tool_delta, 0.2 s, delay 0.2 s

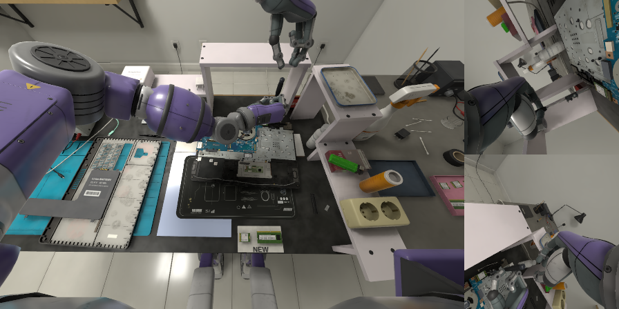R 133 229 369, 15 92 -37, 95 -3 30, 17, tips 15 32 123, 23 64 125, 6 63 124, -10 40 65. L 140 359 386, 34 10 94, -94 7 33, 0, tips 17 -39 106, 19 -55 109, 7 -45 63, -10 -44 55. Base. Head 0 63. Camera 502, 0 89 45, 100 0 0

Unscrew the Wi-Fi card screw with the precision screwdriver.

R510503510521514560502t500498501i501500501m500501500r500500500 L503500500t504475481i508530473m500500500r500500500 B500500500 E500499
